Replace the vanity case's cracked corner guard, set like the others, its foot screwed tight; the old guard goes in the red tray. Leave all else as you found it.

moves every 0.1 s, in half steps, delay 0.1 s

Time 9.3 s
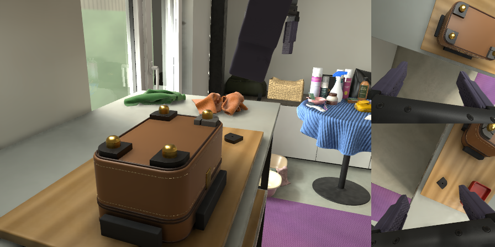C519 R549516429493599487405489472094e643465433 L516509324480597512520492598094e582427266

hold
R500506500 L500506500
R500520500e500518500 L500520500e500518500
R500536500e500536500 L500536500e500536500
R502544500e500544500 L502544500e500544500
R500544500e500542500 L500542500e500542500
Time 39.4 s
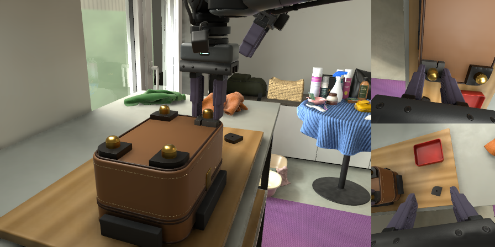C519 R537519441453588504532513594063e627454497 L511542386500600500415500552032e575479326

L500500500500606498500
L500500500498608498500
L500500502500608500500
L500500500500606500500e470490500
L498500498500606500500e488496501
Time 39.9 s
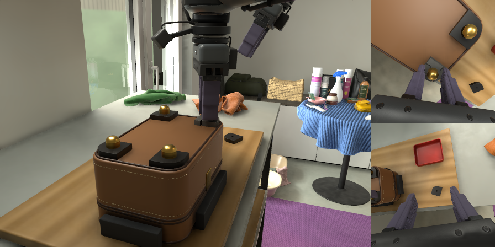C519 R537519441453588504532513594063e627454497 L512542386500600500502500600032e567477327

L500500500500608498500e498498504
L500500500500608498500e500498502
L500498502500608500500e496498500
L500500500500608500500e480494496
L500500500500604500481
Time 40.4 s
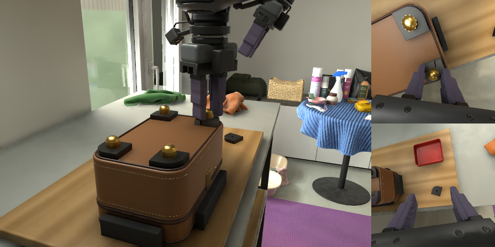C519 R537519441453588504532513594063e627454497 L511542386500600500586500550032e564476327

L500500500500582500500
L500500498500554500500
L500500500500528498500
hold
hold
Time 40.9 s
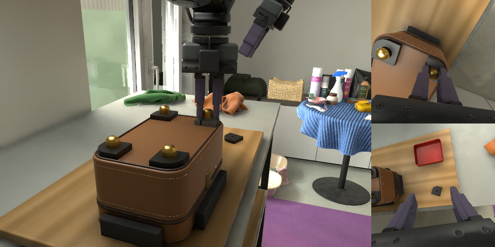C519 R537519441453588504532513594063e627454497 L512542386500600500599500486019e556473325

L500500500500498500491
hold
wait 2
L500500500500454500500e529512508
L500500500500408500500
L500500498500392500500
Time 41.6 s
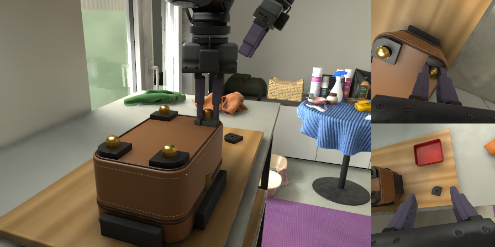C519 R537519441453588504532513594063e627454497 L511542386500600500600500500019e559474326

L500500498500390500500
L500500498500390500500
L500500498500390500500
L500500498500390500500
L500500498500390500500
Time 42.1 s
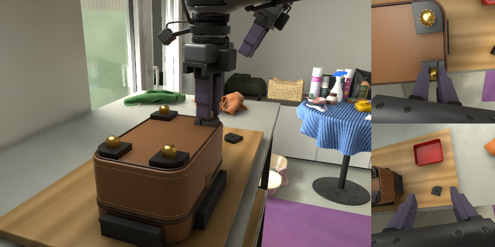C519 R538519441453588504532513594063e627454497 L511542386500600500552500586019e570477327

L500500498498390500500
L500500498500390500500
L500500498500390500500
L500500498500390500500
L500500498500390500500
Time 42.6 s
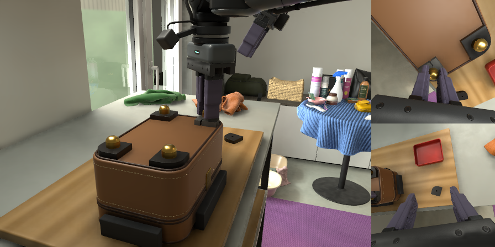C519 R537519441453588504532513594063e627454497 L511542386500600500452500588019e577479326

L500500498500392500500
L500500498500392500500
L500500498500390500500
L500500498500390500500
L500500498500392500500
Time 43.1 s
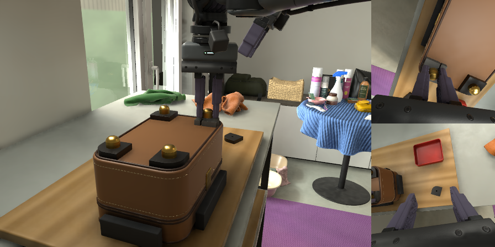C519 R537519441453588504532513594063e627454497 L511542386500600500400500502019e579480326

L500500498500392500500
L500500498500392500500
L500500498500392500500
L500500498500392500500e492496521
L500500498500394500500
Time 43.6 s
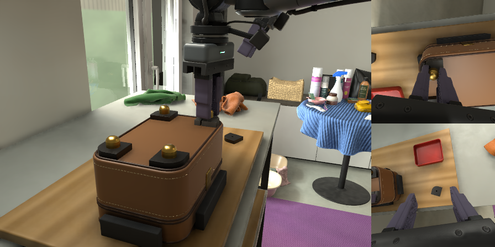C519 R537519441453588504532513594063e627454497 L511542386500600500448500415019e579479328

L500500498500392500500
L500500498500392500500
L500500498500392500500
L500500498500392500500e494494524
L500500500500392500500e497496512
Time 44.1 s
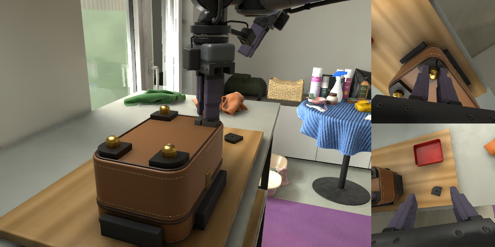C519 R537519441453588504532513594063e627454497 L511542386500600500546500411019e577478335

L500500500500392500500e500500502
L500498500500396500500e500500502
L500494500500422500500
L500490500500452500500e494500496
L500492500500478500500e497502490
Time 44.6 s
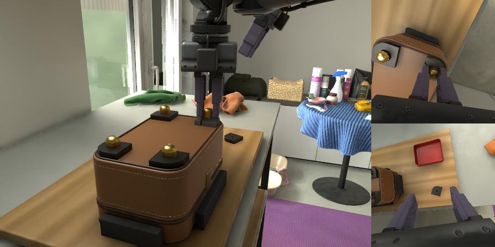C519 R537519441453588504532513594063e627454497 L511541386500600500599500485019e576477337

hold
hold
hold
hold
Le503504490
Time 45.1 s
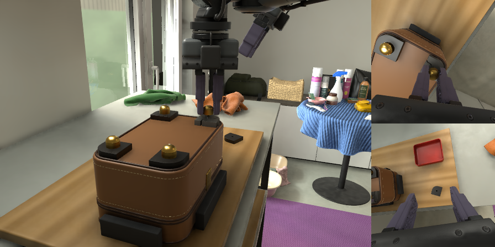C519 R537519441453588504532513594063e627454497 L512540386500600500600500495019e576477336

Le506506480
Le508508477
Le510508479
Le512506481
hold
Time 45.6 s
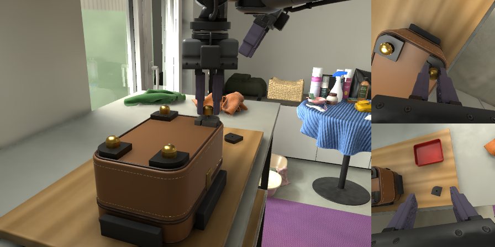C519 R537519441453588504532513594063e627454497 L511540386500600500600500495019e577479331

Le509504487
hold
L500486498
L500468500
R493502485 L493452483502500504500
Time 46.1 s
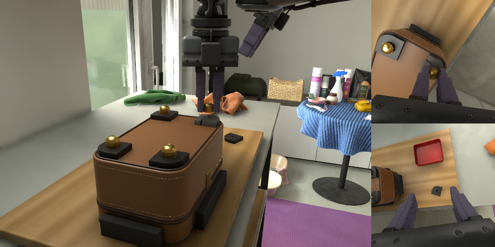C519 R537519441453588504532513594063e627454497 L512538386500600500600500495019e578479328

R483504466502500500500 L483444462501500510500e502506448
R469508441504500500500 L473460436503500516500e517508437
R458510424506502500500 L465482415504500522500
R453512414506502498500 L464494407506500525500
R449514410508502499500 L462494407506500527500
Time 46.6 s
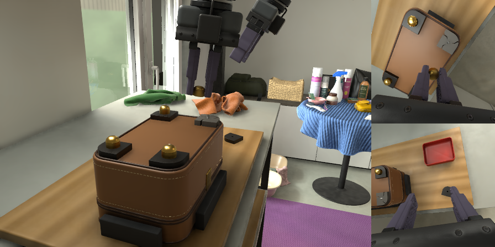C519 R530521427453588507533510594063e619462489 L505528370486599503599515495019e581481315

R449514410508502501500 L461494409506500527500
R449512412508502501500 L459494408504500526500
R451512410506502500500 L461494411504500526500
R451512408506502500500 L463494413504500524500
R453518414506502500500 L472496429504498520500
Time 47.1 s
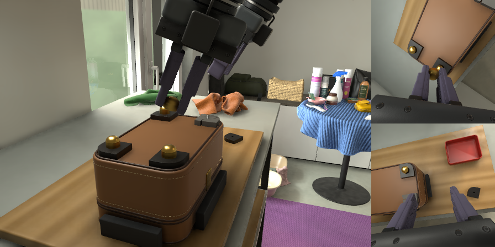C519 R516525401453587514535503594063e594469470 L495526345462592508592538496019e599482311

R456528422506500500500 L482496450503498514500
R472536448504500500500 L490498475501500508500
R488540479 L495500492
R498530500
R502512502
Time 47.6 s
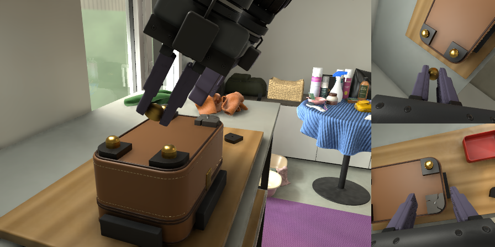C519 R508534388453587518536499593063e579468453 L491526335454588510588547497019e606480321

hold
hold
hold
hold
R500516496500502500500
R502532494
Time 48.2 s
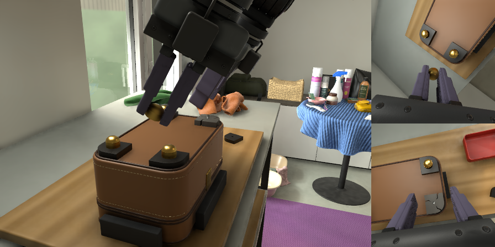C519 R508535387453587518536500593063e579468454 L491526336454588510589546497019e606480321

R502536496
R500532500
R500518500
hold
hold
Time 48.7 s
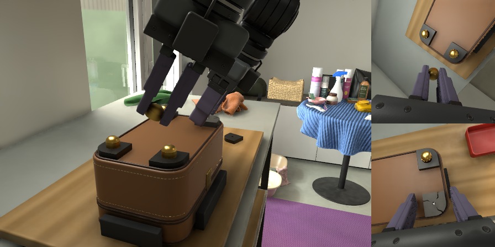C519 R509542387453587518536500593063e577468451 L491526336454588510589546497019e606480321

R500502500500500500467
hold
R500500500
hold
hold
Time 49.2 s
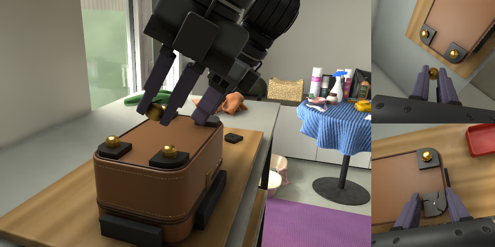C519 R509543387453587518536500593042e577468451 L491526336454588510589546497019e606480321

hold
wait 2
R500484500
R500466500
R498450506
R495446518500502500500
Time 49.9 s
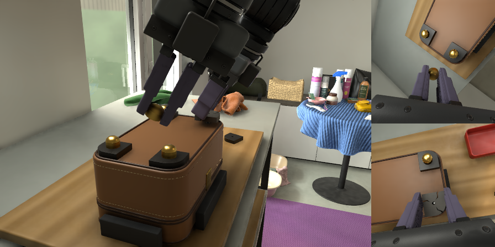C519 R509539387453587518536500593041e577468452 L491526336454588510589546497019e606480321

R484464551500506500500
R473488582500508500500
R468504598500508500500
R468508598500508500500e523496540
R468510596500508500500
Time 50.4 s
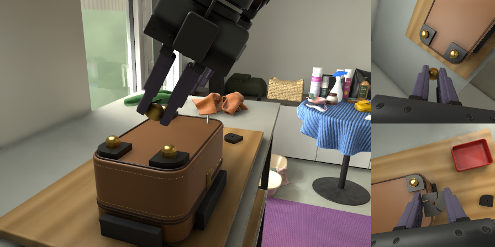C519 R503532403454587520541500591041e582468461 L491526336454588510589546497019e606480321

R470510596500508500500
R468510600500508500500
R468512598500510500500
R468520594502510500500
R470528592502508502500
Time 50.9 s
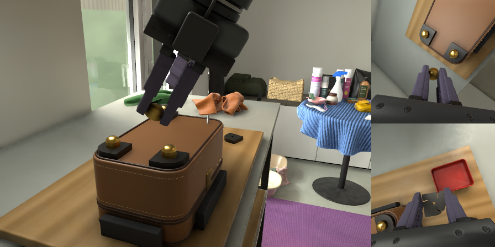C519 R495535429457587524548500588041e586466470 L491526336454588510589546497019e606480321

R473546580500506502500
R480566567500506500500
R487580537
R495586512
R500572500
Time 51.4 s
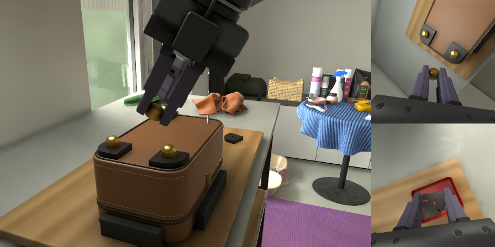C519 R488550449458587527554499584041e583463472 L491526336454588510589546497019e606480321

R502550496
R502524498
R500506498
hold
R500500498
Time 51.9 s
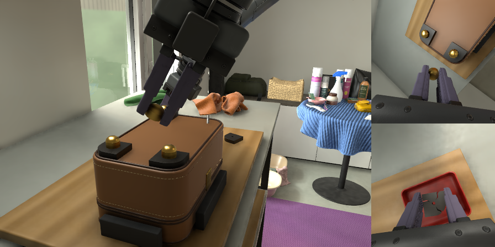C519 R488561449458586527553500584041e580464466 L491526336454588510589546497019e606480321

hold
hold
R500518500
R500536500
R500542498
R500536500500500500512
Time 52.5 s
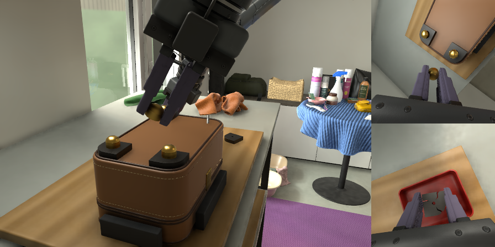C519 R488565449458587527553499585041e578465463 L491526336454588510589546497019e606480321

R500520500
hold
R500500500
hold
hold
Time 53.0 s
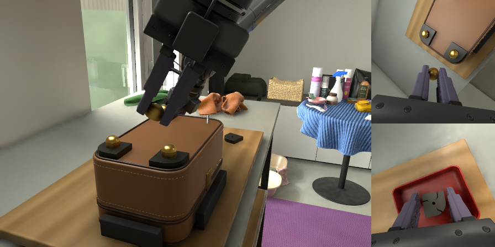C519 R488570449458587527553499585053e577465459 L491526336454588510589546497019e606480321

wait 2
R500480500e515502517
R504458498498500500500
R523442494494502496500
R543440485489506489503
R570468478484508481500
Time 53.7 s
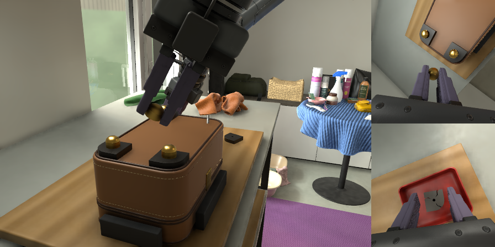C519 R490562448459588525554501584053e582465466 L491526336454588510589546497019e606480321

R593500469480510474505
R605516466478514472500
R605518464478514472503
R603518464478514472500
R597516466480512472500e550530458
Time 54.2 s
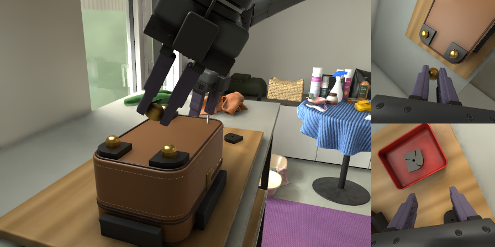C519 R514560440481598512563503578061e597471468 L491526336454588510589546497019e606480321

R579512472484510477500
R556510478489508483500
R529506490495504490500
hold
hold
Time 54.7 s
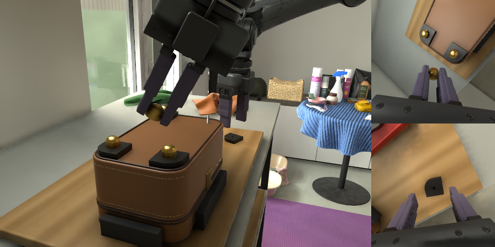C519 R532562435499600501569500572061e606476461 L491526336454588510589546497019e606480321

R500500498
hold
hold
R500512498
R500526498
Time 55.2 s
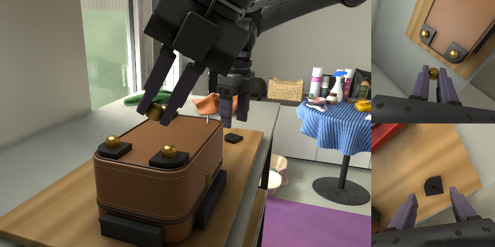C519 R532563434500600500569500572061e606476460 L491526336454588510589546497019e606480321

R500534500
R500538500
R502536498
R500528498
R498514500
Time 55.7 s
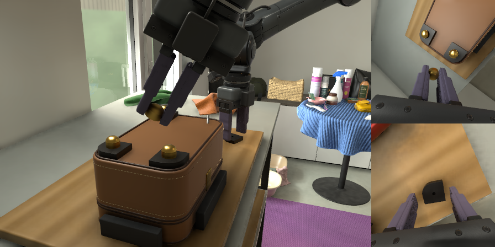C519 R533572434500600500569500572061e603476461 L491526336454588510589546497019e606480321

hold
hold
R502500500500500500469
hold
hold
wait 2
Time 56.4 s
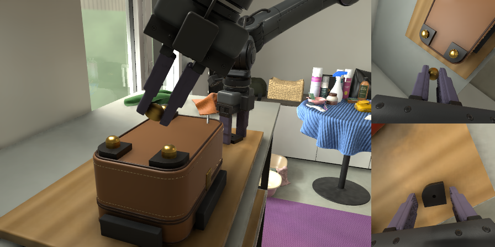C519 R533573434500600500569500572061e602476461 L491526336454588510589546497019e606480321

hold
hold
hold
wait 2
R500480500
R500458500498506500500
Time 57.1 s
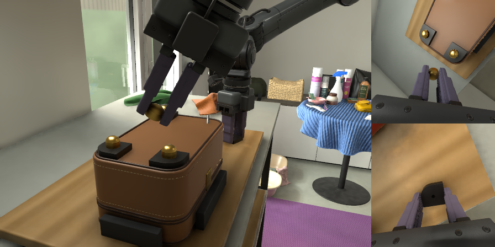C519 R533573434500600500569500572041e602476461 L491526336454588510589546497019e606480321

R500432500498532500500
R498414498500560500500e543524443
R498404496500584498500e546528401
R498404496500598498500e537524373 Le499500490
R495412492502602498500
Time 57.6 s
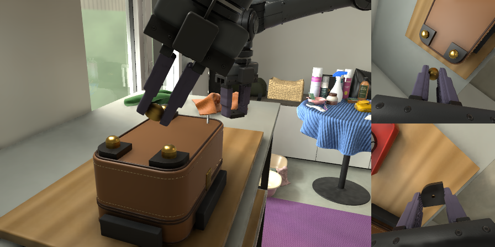C519 R532554434499600499592501539041e612480449 L491526336454588510589546497019e606480321

R490424481502602498500
R479436464500602498500
R468448449500602498500
R456464430500602500500
R448478420500598500500
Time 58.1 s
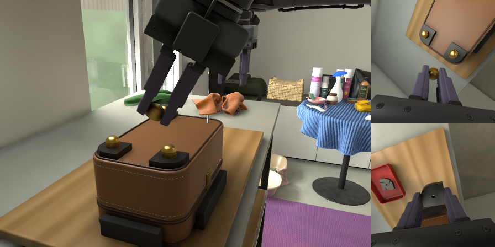C519 R528534426500600500584500445041e614481427 L491526336454588510589546497019e606480320

R447488415500592500500
R443494411500588502500
R443500411500586502500
R449500418500580500500
R468498449498548500500
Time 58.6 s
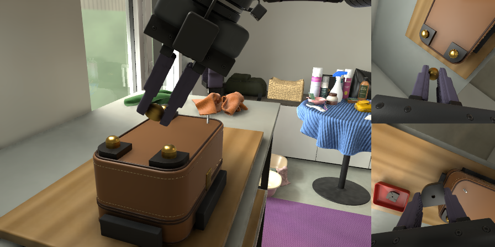C519 R513531403500600501511501401041e599479427 L491526336454588510589546497019e606480320

R489500483498516502500
R502502500e494498496
Re488496495
hold
Re486496495
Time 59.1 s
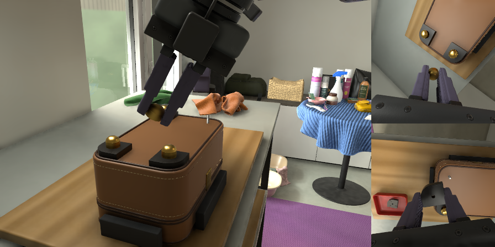C519 R509531396499600500489500401041e593477425 L491526336454588510589546497019e606480320

hold
Re482492495
R488508479500520498500
R470516453500546500500
R472528456500542500500
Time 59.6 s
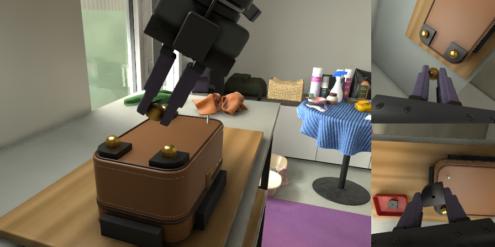C519 R508532395500600500483500401041e588475424 L491526336454588510589546497019e606480320

R488538479500520500500
R498530498 L502500502
hold
hold
hold
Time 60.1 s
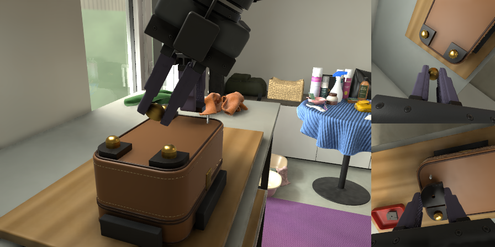C519 R504538389500600500464500407041e583472425 L491526336454588510589546497019e606480320

hold
hold
R502500500
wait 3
R510500495
R523502490500498500500
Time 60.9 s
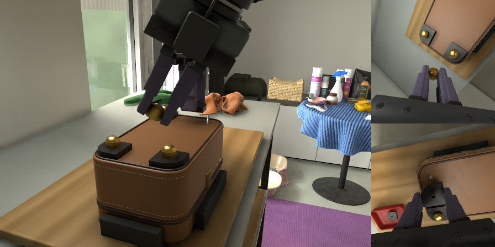C519 R505538389500600500464500407041e584472425 L491526336454588510589546497019e606480320

R529504486
R527502488500498500500
R517502493
R506508497
R500514500
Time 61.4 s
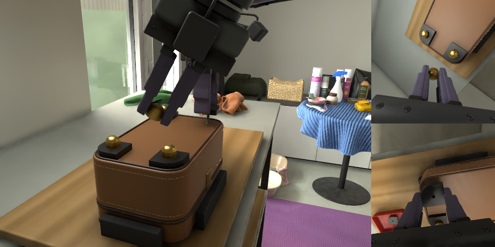C519 R511539386500600500466500406041e589475425 L491526336454588510589546497019e606480320

R498518500
R500522500
R500522502500500500515
R500514502
R500504500
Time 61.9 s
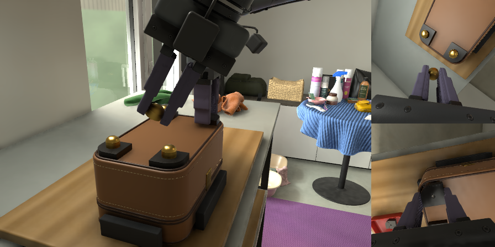C519 R511544386500600500466500406041e587474426 L491526336454588510589546497019e606480320

hold
hold
hold
hold
hold
R500480500
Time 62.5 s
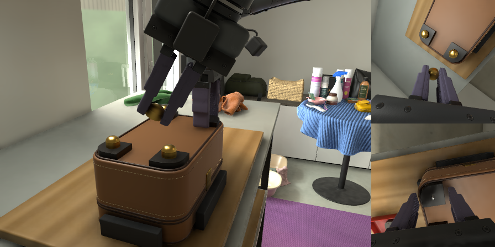C519 R511545386500600500466500406056e587474426 L491526336454588510589546497019e606480320

R500458502
R507438513500500504500
R516428529501500508500 L502500504
R529446559503500512500 L508502521498500494500
R539468581503500518500 L515502539497500490500
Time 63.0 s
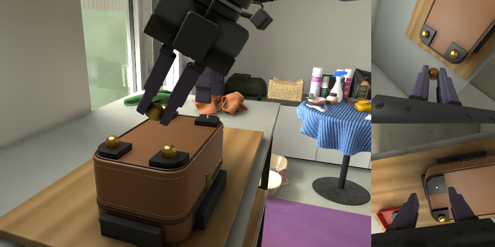C519 R512532389497600500466499406056e594477424 L491526336454588510589546497019e606480320

R545482592504500520500 L525504568497500482500
R547484592504500522500 L537506589496500476500
R542484594502500522500 L538506597494500473500
R545484592502500520500 L542508598494500471500
R545484592504500522500 L542506600494500471500
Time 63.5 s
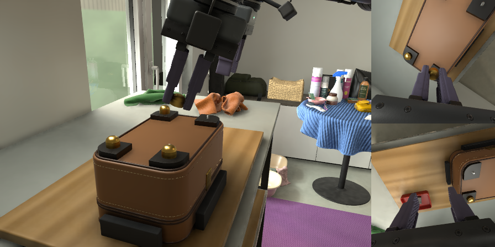C519 R524525413477597502466494406056e618481440 L499527355470595506595530496019e592481309

R544484594504500522500e575472613 L542506602494500471500
R543484592502500520500e570456626 L540508602494500471500
R541484584502500520500e563434636 L536512593496500474500
R533488565501498516500e549432616 L525522564497500482500
R522492544501498510500 L513530531499500492500
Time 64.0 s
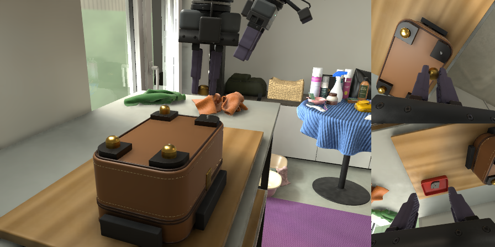C519 R536520438458591505467491406056e638471472 L509530382496600500600504496019e576480321

R510496519500500506500 L503520506500500498500
hold
hold
hold
L500514500
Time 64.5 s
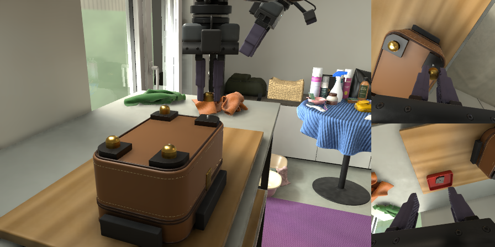C519 R539519444453588505469489406056e642464482 L511534386500600500600500495019e577479326

L500528500
L500530498
L500526498
L500522500
L500516500
